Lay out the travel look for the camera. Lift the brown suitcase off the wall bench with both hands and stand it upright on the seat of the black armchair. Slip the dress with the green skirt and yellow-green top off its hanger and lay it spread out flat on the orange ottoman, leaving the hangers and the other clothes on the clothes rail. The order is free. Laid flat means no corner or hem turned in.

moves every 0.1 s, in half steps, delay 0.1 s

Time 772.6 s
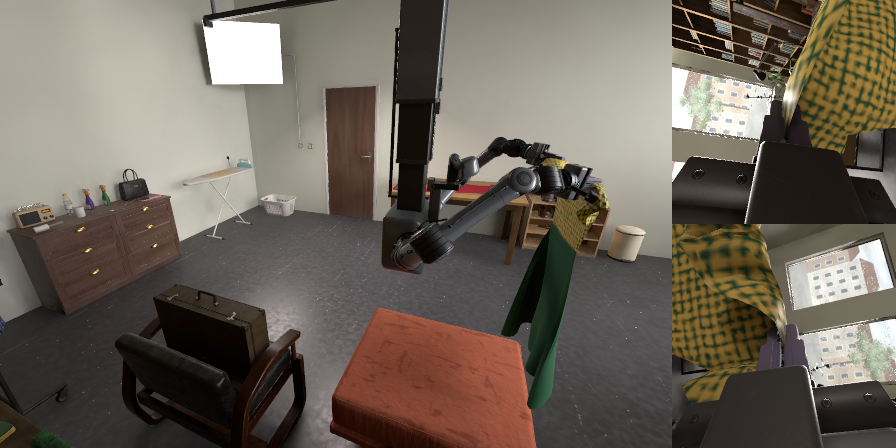C521 R697558472594513533516401494007e567591441 L735559562541513410484598507007e677600674

R531508471498500501500 L534510474
R563516445498502501500 L567520446
R576516434 L579522433498502501500
R572516435 L576522436
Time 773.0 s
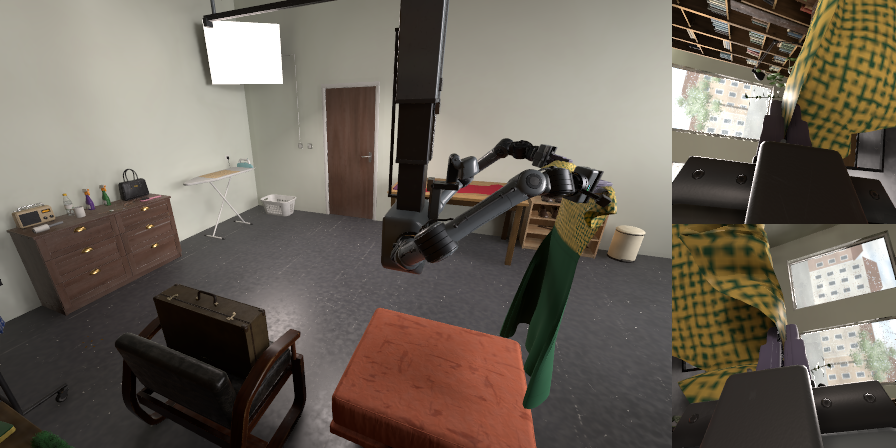C521 R704560466594514532517402495007e572591442 L742561556541514410484598507007e681599669

R564528441499502502500e547500509 L569532444496500499500
R558536450e542504507 L561540451496500501500
R546548461499502502500e532514498 L550556462497500503500
R535562472499502504500e519520491 L537570473499500504500
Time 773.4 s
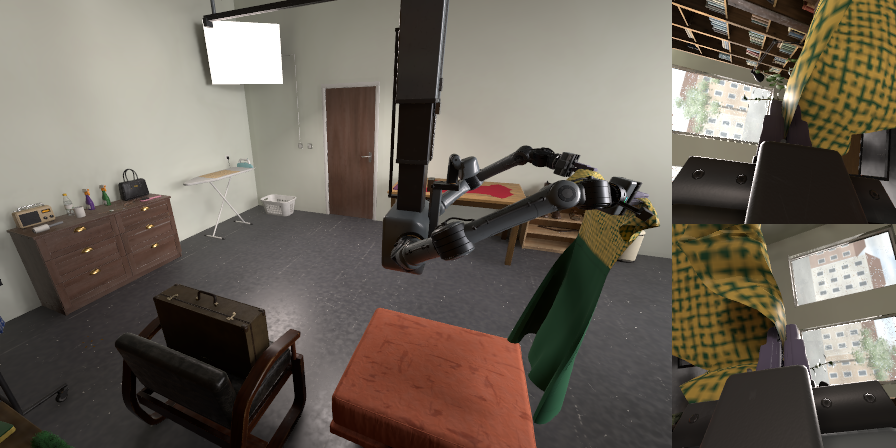C521 R718566453594515532518402495007e584591443 L758568543540512409483598506007e688600656

R521578483498502506500e506524485 L523586484498500506500
R513588489500500506500e498528483 L515596492498500506500
R510594494500500508500e497530482 L511602497500500506500e507542521
R509592496500500508500e496528484 L509602496500500508500e505538518
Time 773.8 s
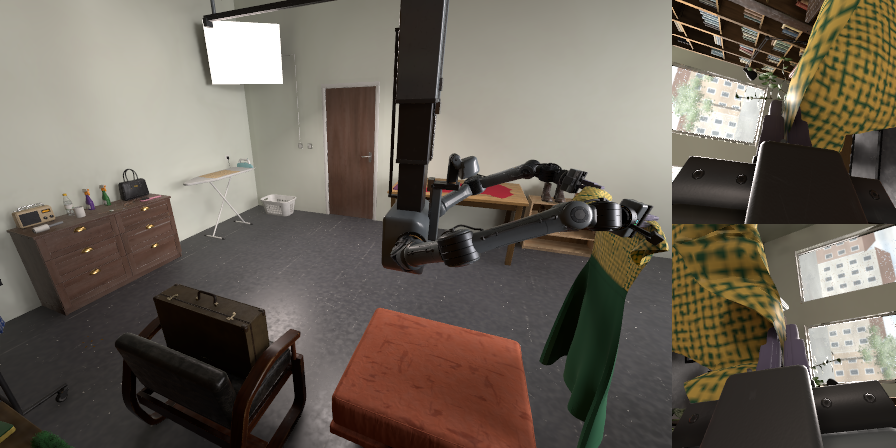C521 R724583449593519531522403495007e587596441 L764587539539513409479598505007e692608656

R507592496500502506500e496528484 L509600496500500508500
R507594496500500506500e497526487 L507602498500502506500
R503596497500500506500 L502602499500502506500
R500596500500500506500 L500602500500500506500
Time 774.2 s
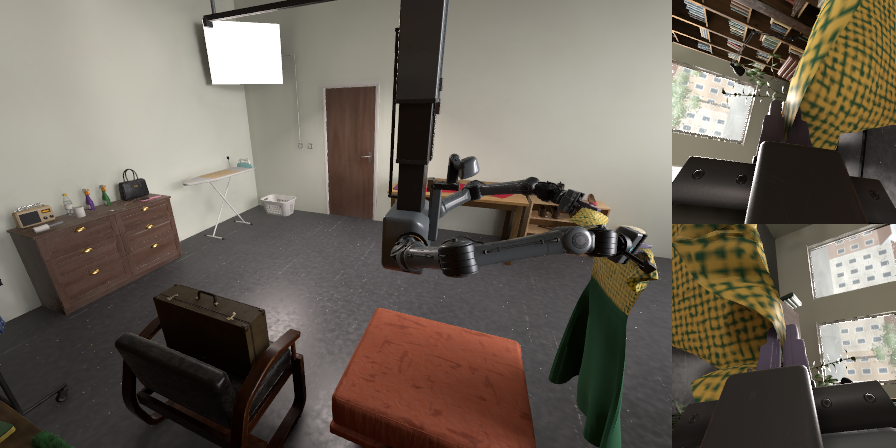C521 R726604448592524531527404494007e586602437 L765610538538516409473596506007e693617660

R498596501500500506500 L498602501500500506500
R496596501500502506500 L496602501500500506500
R493596502502502507500e497528489 L495602503500502506500e502534509
R493598502502500507500e498526491 L495602503500502506500
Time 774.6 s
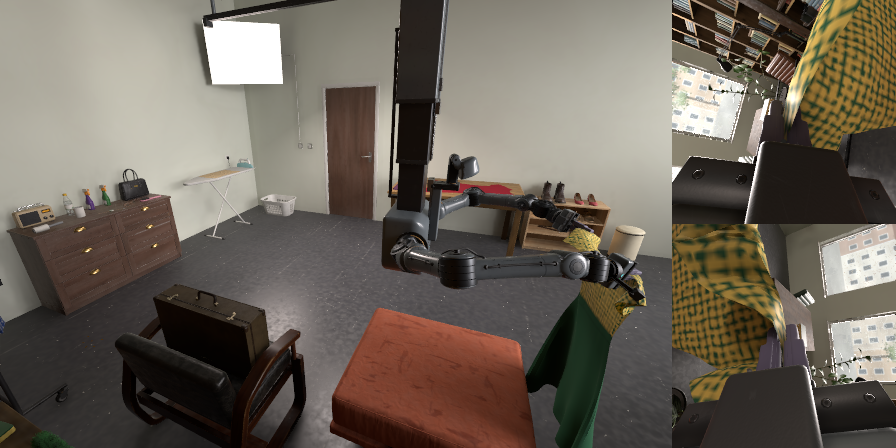C521 R726626448591528531532405494007e585610434 L765633538537519409468595507007e694627663

R496598501500500506500e502528492 L495602503500500506500
R496600501500500506500e505536491 L497604503502500507500
R496598501500500506500e505546489 L497602503502500507500
R496596501500502506500e507542491 L496602501500500506500
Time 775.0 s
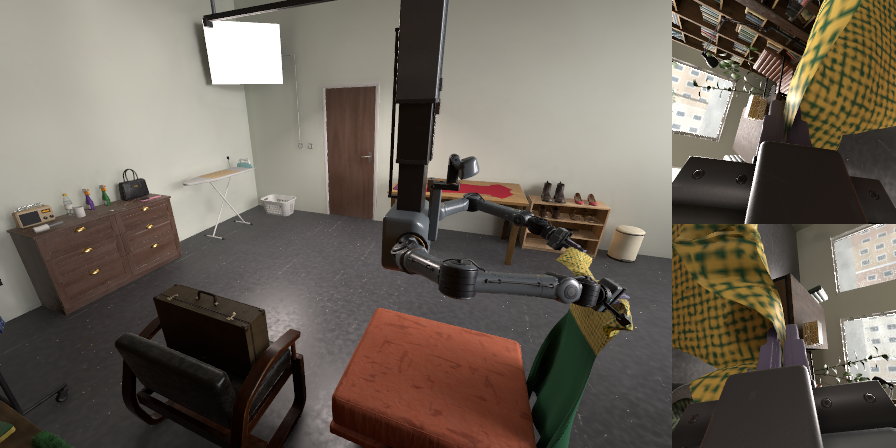C521 R724648449589533531537407493007e586617432 L764656538536522409464593508007e695634664

R494598500500502506500e507530496 L495604503500502506500
R493598502502500507500e513530497 L495602503500502506500
R495598503502500507500e517534498 L495602503500500506500
R495596503501502504500e515530500 L495600503500500506500
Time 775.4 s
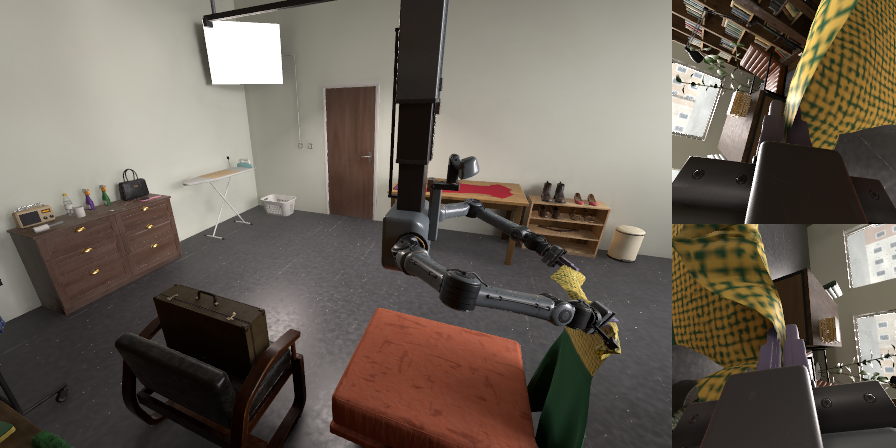C521 R723670449588537531541409491007e588625431 L763679539534524409459591509007e695643662

R491594502501502504500e511538499 L493600504502500507500
R486590505500500506500e507544498 L486596505502500507500
R473580509502500507500 L474582511502500507500
R463564515502502507500 L462566517500500506500
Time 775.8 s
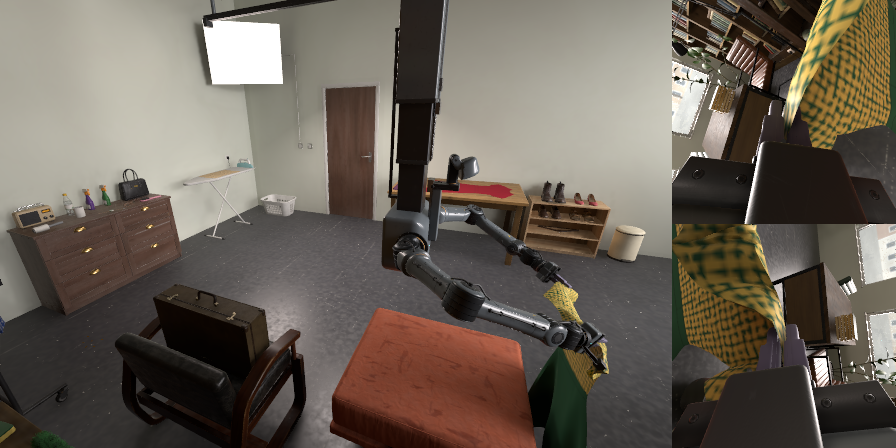C521 R721692451586541531545411490007e591634430 L761702540532527409455589510007e696652659

R472536511 L473538513
hold
hold
hold
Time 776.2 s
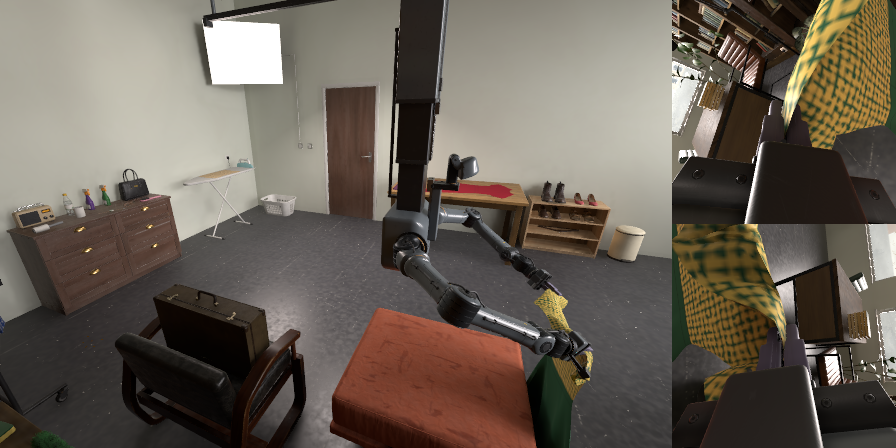C521 R715701453585543531548413489007e588637430 L755711542532528409452587511007e694656660

hold
R462514517501500504500 L462514517503502505500
R429526532502500507500 L427528532504502507500
R410530539504500507500 L408532539504500509500
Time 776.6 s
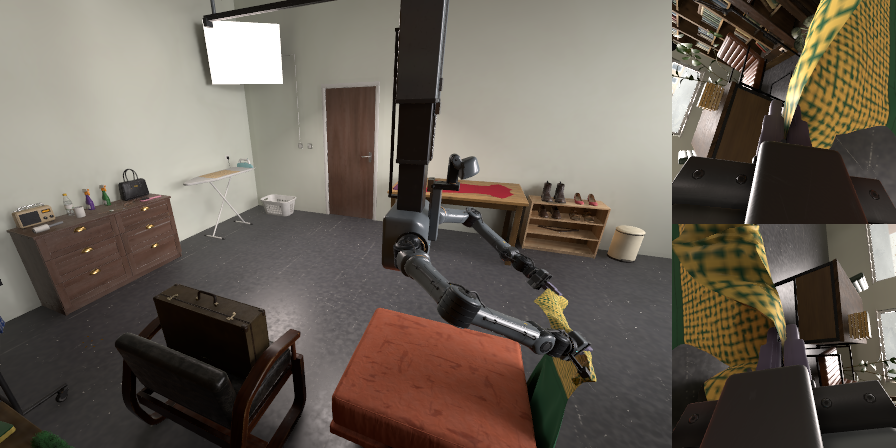C521 R713701454584544531549414489007e586637429 L753711543531530410451587512007e693655662

R406526540504502509500 L406526540502502509500e472492550
R408520539504502509500 L408520539502502509500
R410520539504500507500 L411518538502502509500
R408524541504500507500 L408524539504502509500
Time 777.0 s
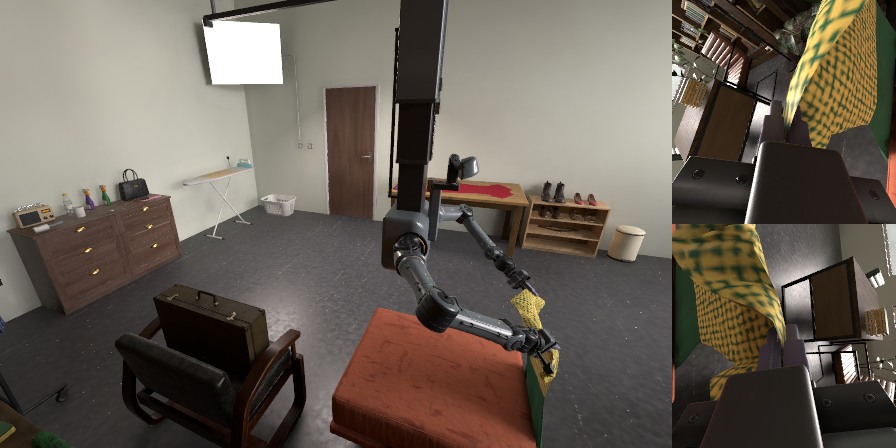C521 R693707463582548531554417486007e570639428 L732718552529534410446583514007e686654674

R407526543504500509500 L406526540504502509500
R410530541504500509500 L408532539502502507500
R413536538504500507500 L413536538502502507500e471500529
R416544535503500505500 L417542537
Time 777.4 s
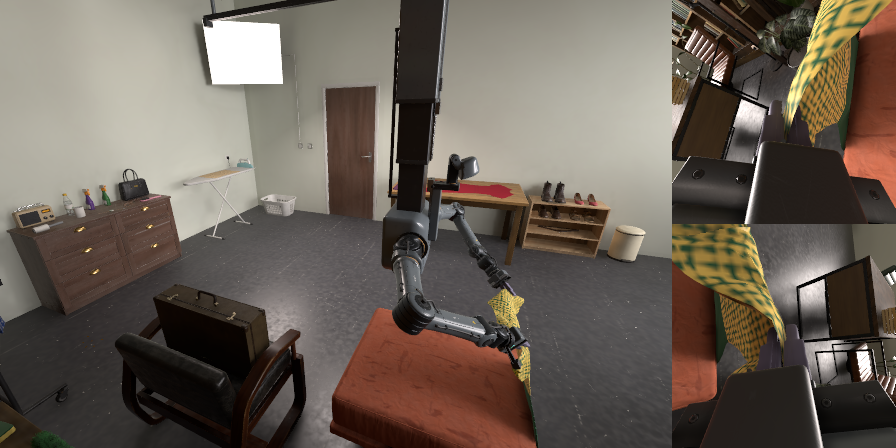C521 R672713472579553532559421483007e553641429 L712724561526538411441579517007e678655684

R418550535503500505500 L420548536501502504500
R420552536503500505500 L418554535500502506500
R420554536 L418554535501500504500
R420556534501500502500 L420554534501500504500
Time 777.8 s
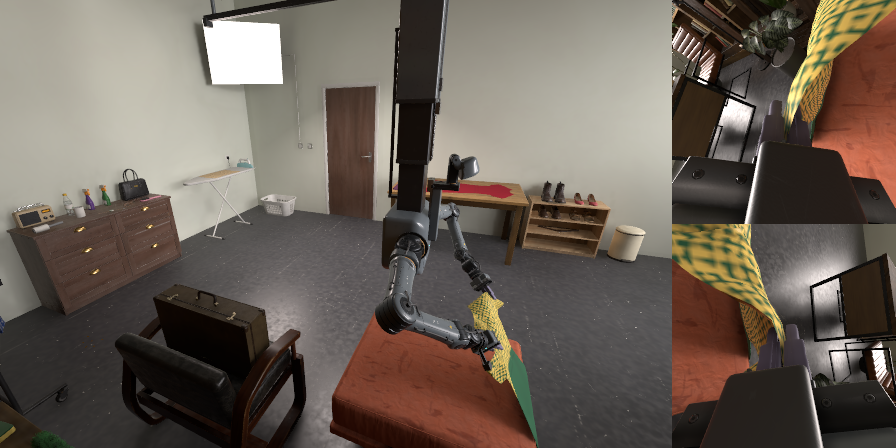C521 R654724480577555533562424482007e542644432 L694734569523540411438576519007e673657688

R423558532503500505500 L422556534
R429564530501500502500 L429560532502502501500
R434570529501500498500e522520496 L434564529
R439576527501500496500e530538496 L438568529501500498500
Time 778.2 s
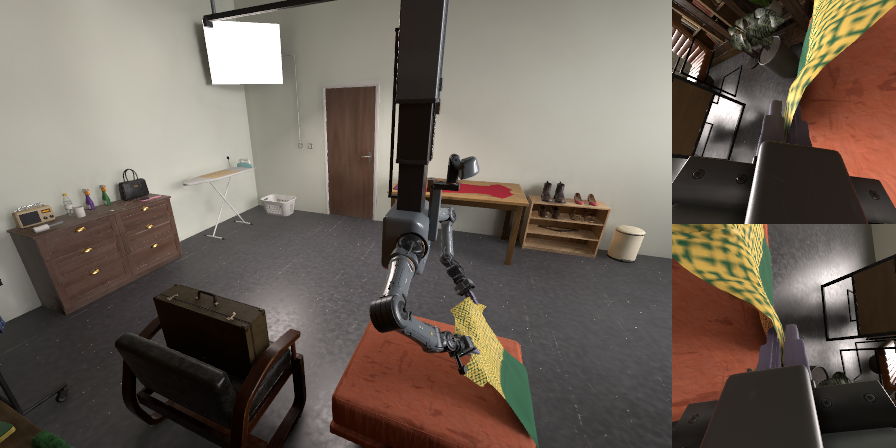C521 R637737487576556534564425481007e540645433 L677747577523542412437575519007e670663689

R441580525501500496500e529554500 L443570528501500496500
R441588527502500494500e530570504 L446570524502500494500
R438592529502500494500e532582511 L446572524502500494500
R445588526500500494500e531584517 L447574527500500494500
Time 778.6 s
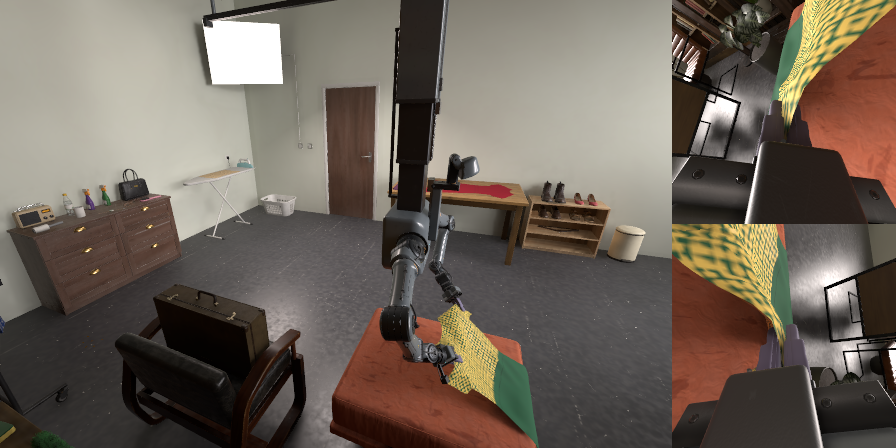C521 R625754493578553534561423480007e546656433 L664763582524542412439577520007e668674685

R453586520500500494500 L452574524500500492500
R458590517500500492500 L459574520501500490500
R462592517501500490500 L464576519501500490500
R466592518501500490500 L466576518501500490500
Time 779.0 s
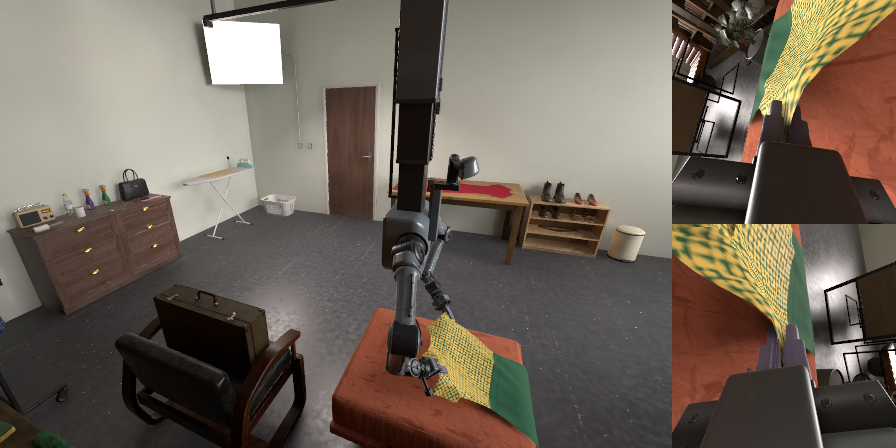C521 R614774497581548535556420480007e552675438 L654779587527540412445581520007e662689678

R467594516499500489500 L468578518501500490500
R469596514499500487500 L466578518501500488500
R471588515501502488500 L469572516501500488500
R479552509500502494500 L480544511
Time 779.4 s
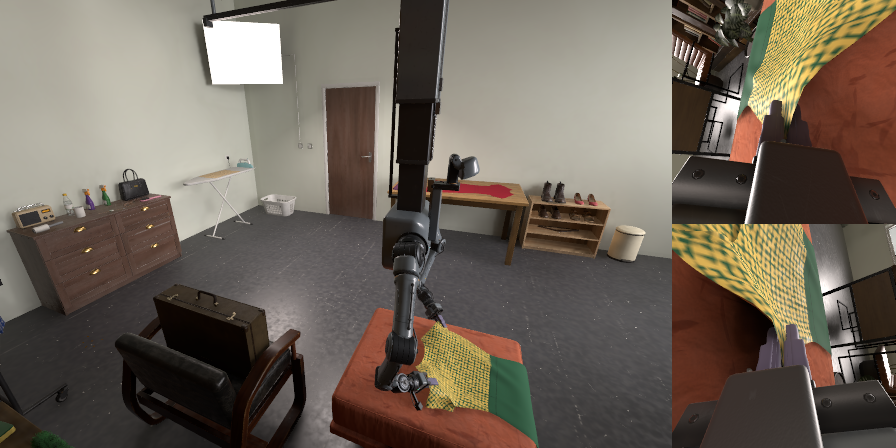C521 R607795501585540536548415480007e553697453 L647796590531537412452586520007e650703671

R491518502 L492516508
L499504504
hold
hold
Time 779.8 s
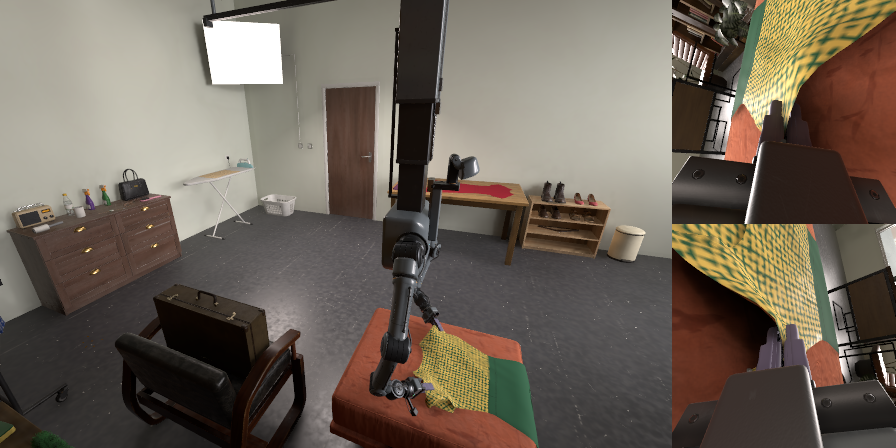C521 R605802502586537535546413480007e551703462 L645802591532537413455587520007e644707668

hold
hold
B499500500
B494500500
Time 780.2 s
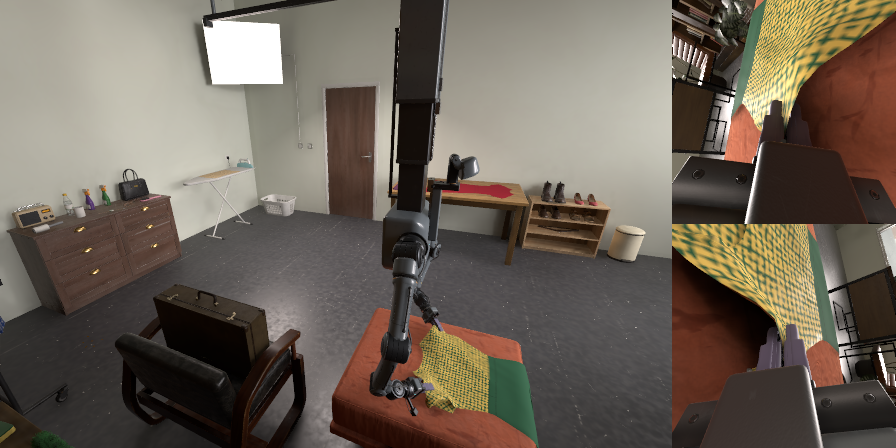C521 R605802502586537535546413480007e551703461 L645802591532537413454587520007e644707668

B485500500
B475500500
B466500500
B458501500
